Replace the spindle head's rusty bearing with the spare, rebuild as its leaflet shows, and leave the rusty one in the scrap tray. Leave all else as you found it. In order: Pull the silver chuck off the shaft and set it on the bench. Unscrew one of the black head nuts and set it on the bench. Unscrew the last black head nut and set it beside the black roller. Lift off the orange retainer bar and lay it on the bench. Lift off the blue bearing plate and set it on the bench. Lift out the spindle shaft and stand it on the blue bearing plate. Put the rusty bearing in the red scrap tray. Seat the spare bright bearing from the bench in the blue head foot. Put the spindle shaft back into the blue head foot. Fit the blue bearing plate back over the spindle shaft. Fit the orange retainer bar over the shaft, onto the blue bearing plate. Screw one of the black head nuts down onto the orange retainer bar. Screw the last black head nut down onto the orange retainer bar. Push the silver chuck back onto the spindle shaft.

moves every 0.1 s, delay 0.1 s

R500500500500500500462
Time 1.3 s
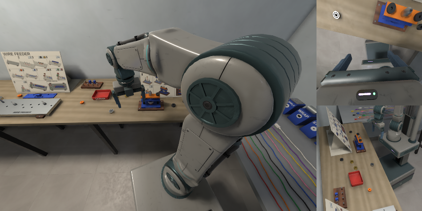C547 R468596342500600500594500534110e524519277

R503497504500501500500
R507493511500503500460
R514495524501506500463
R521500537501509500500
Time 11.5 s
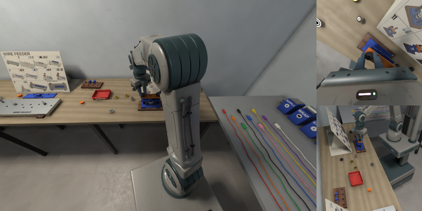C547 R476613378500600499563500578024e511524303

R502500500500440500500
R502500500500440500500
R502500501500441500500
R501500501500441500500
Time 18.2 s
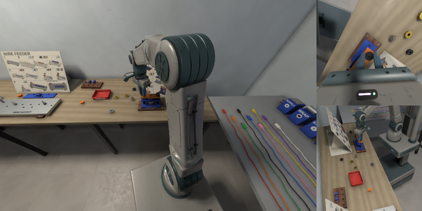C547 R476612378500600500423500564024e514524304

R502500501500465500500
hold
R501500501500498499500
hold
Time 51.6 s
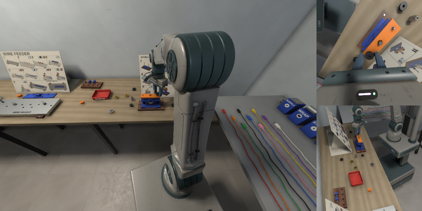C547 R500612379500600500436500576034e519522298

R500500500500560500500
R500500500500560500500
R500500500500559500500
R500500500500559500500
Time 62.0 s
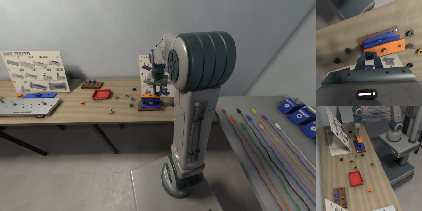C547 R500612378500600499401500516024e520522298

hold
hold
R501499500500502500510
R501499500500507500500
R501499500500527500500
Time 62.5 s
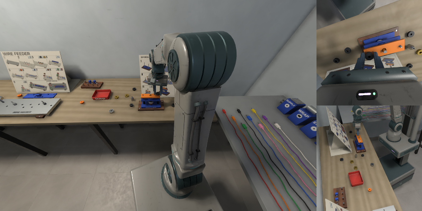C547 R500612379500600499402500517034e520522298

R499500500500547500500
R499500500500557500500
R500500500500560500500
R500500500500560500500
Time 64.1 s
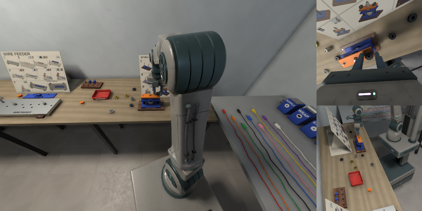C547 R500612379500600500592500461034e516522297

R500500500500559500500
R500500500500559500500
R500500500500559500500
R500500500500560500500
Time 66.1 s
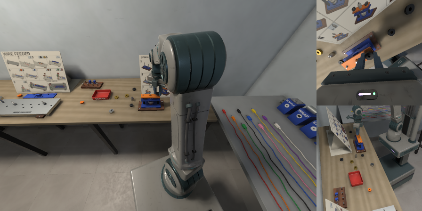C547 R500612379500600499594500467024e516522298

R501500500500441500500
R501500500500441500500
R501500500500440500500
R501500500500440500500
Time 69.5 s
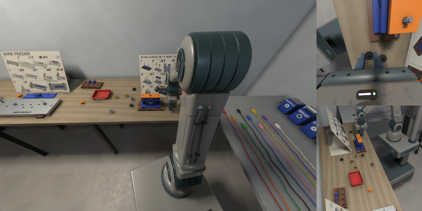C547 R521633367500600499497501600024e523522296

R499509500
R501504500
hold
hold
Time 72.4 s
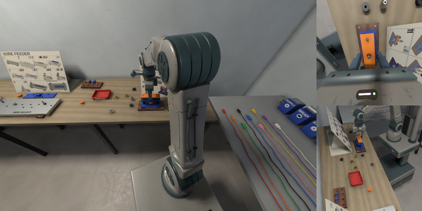C547 R488615378500600500497500600043e515523301

R500501500500500500465
hold
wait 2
R500492500
R500484500
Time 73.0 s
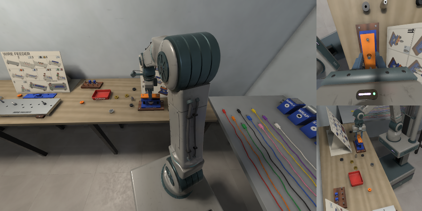C547 R488615378500600500497500600035e515523301

R500476500
R497474499
R483482491
R467496482
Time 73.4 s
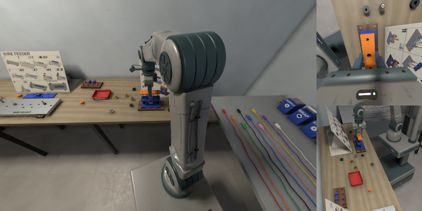C547 R488606378500600500497500600035e516523298

R459508478
R457516477
R457519477
R457520477
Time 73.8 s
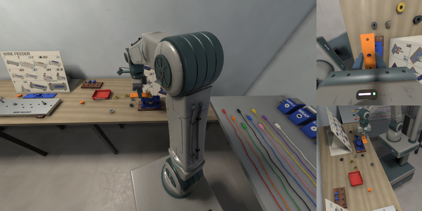C547 R472608369501600500497500600035e513522296

R460525478
R465532481
R477540488
R489545494
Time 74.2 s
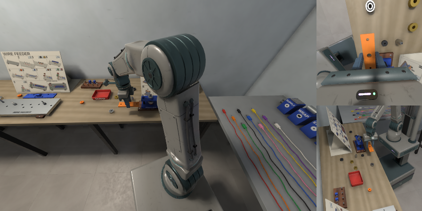C547 R455619360501600500497500600035e507524299

R497539498
R499529499
R500517500
R501510500
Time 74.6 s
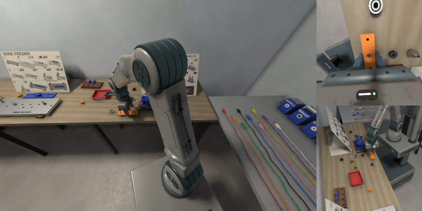C547 R452636358501600500497500600035e501527305

R501504500
hold
hold
R500500500
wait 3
R500500500500500500514
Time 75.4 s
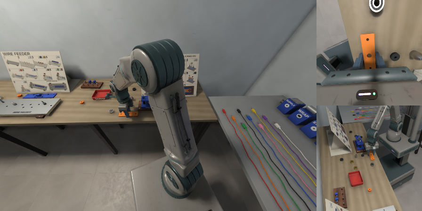C547 R452638358500600500497500600035e501528306

hold
hold
hold
R500497500
R501489500
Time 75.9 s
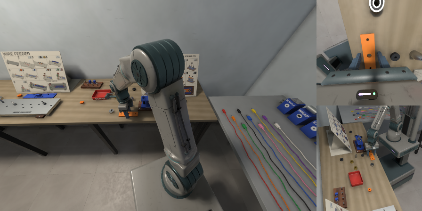C547 R452638358500600500497500600049e501528306

R503478502500500500503
R507466504
R513460507500500500503
R521460511
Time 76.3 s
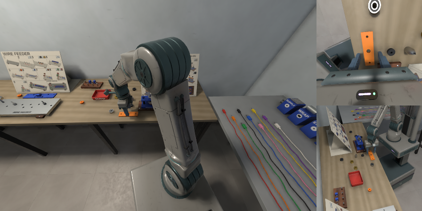C547 R453629359500600500497500600052e504526302

R528464515499500500503
R532468518
R535473519500500500503
R538478520
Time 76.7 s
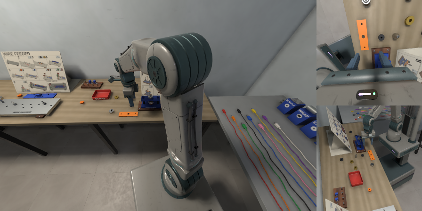C547 R464613365500600499497501600058e511523298

R540484521
R541495522
R536508520
R525525514
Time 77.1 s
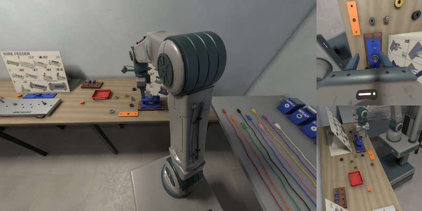C547 R481607374500600499497501600061e516522297

R513534507
R505529502
R502518500
R500508500
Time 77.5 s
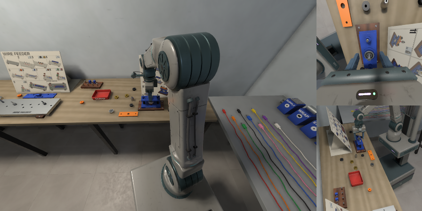C547 R488618378500600499497501600061e515524302

hold
hold
R500501499
R500502500500500500460
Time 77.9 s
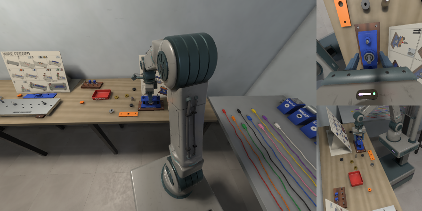C547 R488620378500600499497501600061e515524303

R500501500500500500460
R500500500500500500460
R500500500500500499490
R500500500500500499490
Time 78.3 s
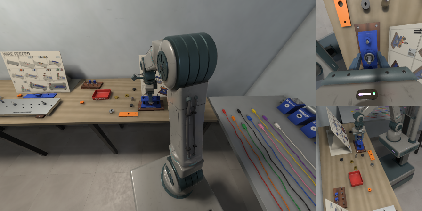C547 R488621378500600499497501600047e515524303

R500500500500500500490
hold
hold
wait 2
R500492500
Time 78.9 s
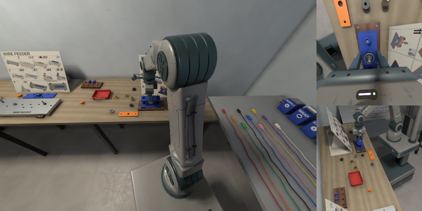C547 R488621378500600500497501600047e515524303

R500484500
R500478500
R500477500
R500476499
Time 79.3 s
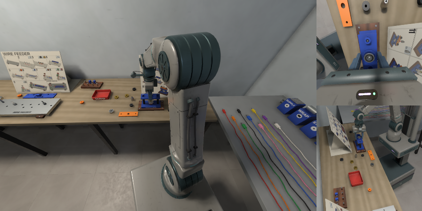C547 R488615378500600500497500600047e516523301

R500475496
R501479482
R501487467
R502504458
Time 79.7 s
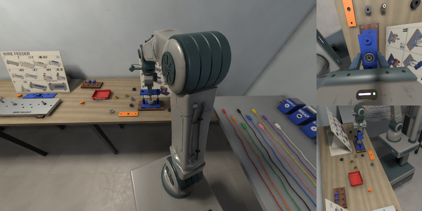C547 R488605375500600500497500600047e518522295

R502522459
R502536468
R501544477
R501549488
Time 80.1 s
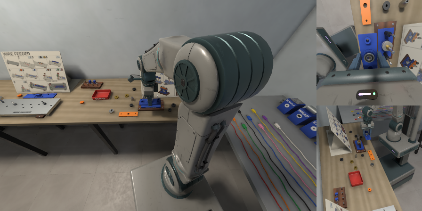C547 R489613359500600500497500600047e522520284

R501549495
R500540498
R500528499
R500517500
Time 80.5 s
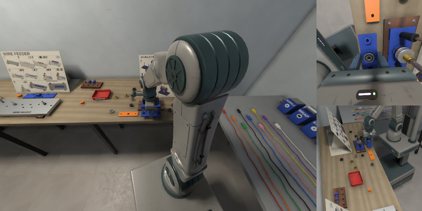C547 R490633355501600499497501600047e518521291

R500510501
R500504500
hold
hold
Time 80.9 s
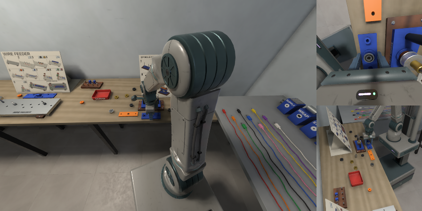C547 R490638355500600500497500600047e517522294

R500501500499500500514
hold
hold
hold
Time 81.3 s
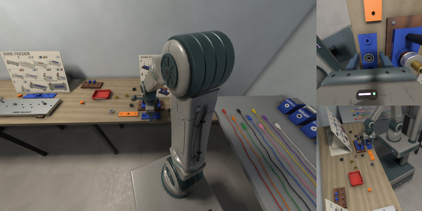C547 R490638355500600499497501600061e517522295

R500498500
R500490500
R500478500
R500465503
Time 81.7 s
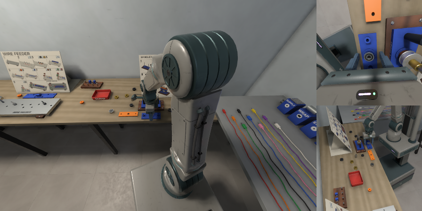C547 R490635355500600499497501600061e517521294

R500457506500500500481
R500453513
R499454519500500500464
R498457526
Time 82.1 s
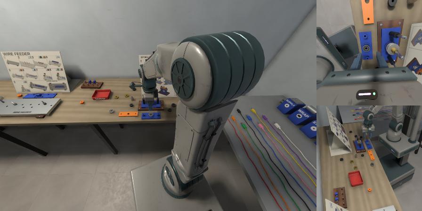C547 R489617359500600500497500600027e521520286

R498463531
R499477537
R499494538
R499518527
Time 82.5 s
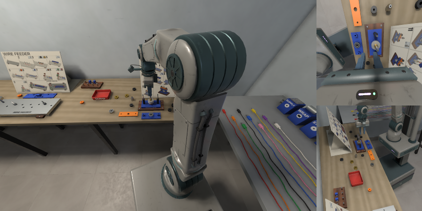C547 R488603373500600499497501600023e519521292

R499535513
R500535503
R500525501
R500512500
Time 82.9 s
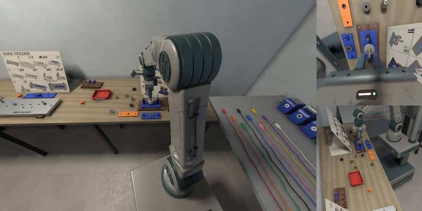C547 R488616378500600499497501600023e516523301

hold
hold
hold
R500501500
R500502500500500500477
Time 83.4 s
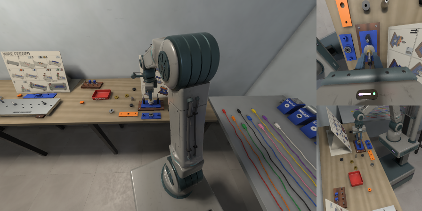C547 R488618378500600499497501600023e515524302

hold
hold
hold
hold
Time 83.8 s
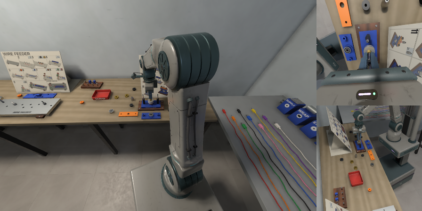C547 R488618378500600499497501600009e515524302

hold
R500492500
R500483500
R500475499
R500473495
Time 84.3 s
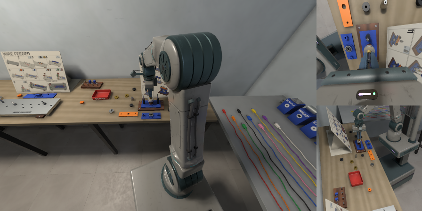C547 R488614378500600499497501600009e516523301

R501484479
R502499461
R503511453
R503516456
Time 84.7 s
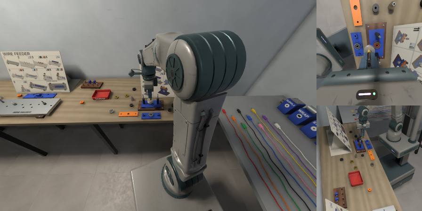C547 R489609367500600500497500600009e519521292

R502517470
R501514483
R500508493
hold
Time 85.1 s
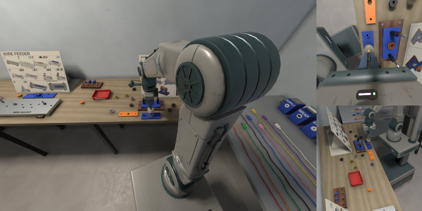C547 R490616355500600499497501600009e522519283

hold
hold
R500501500
R500503500
R500505500
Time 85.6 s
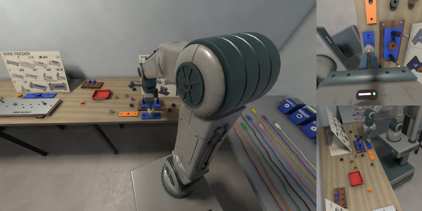C547 R490616355500600499497501600009e522519283

R500505500
R500505500
R500505500
R500505500
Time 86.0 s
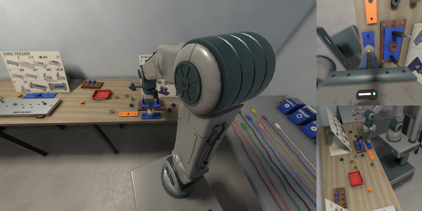C547 R489619355500600499497501600009e522520284

R500505500
R500505500
R500505500
R500505500
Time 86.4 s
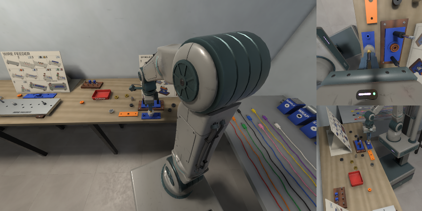C547 R489621355500600499497501600009e521520285

R500504500
R500503500
hold
R500500500
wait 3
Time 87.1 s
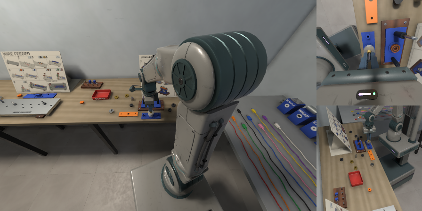C547 R489622355500600499497501600009e521520286

hold
hold
R500500500500500500514
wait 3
R500499500
R500491500
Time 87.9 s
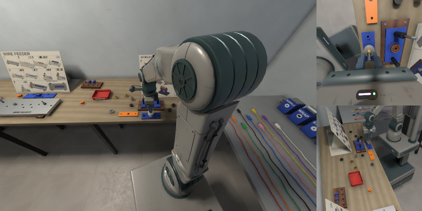C547 R489622355500600499497501600023e521520286

R500481500500501500500
R500468501500503500500
R500460504500507501504
R500466511500521504500
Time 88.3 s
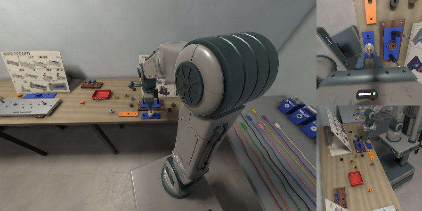C547 R489615355500600499499501600023e522519282

R499480519501535506508
R499492524502542506500
R499499524503544506504
R499502524505543506500
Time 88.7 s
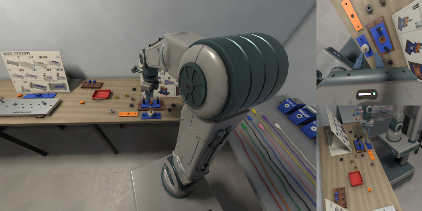C547 R489604362494600503542500591031e523519282

R500504523506543505504
R500505523506544504500
R499508523507543503500
R498519520507537502500
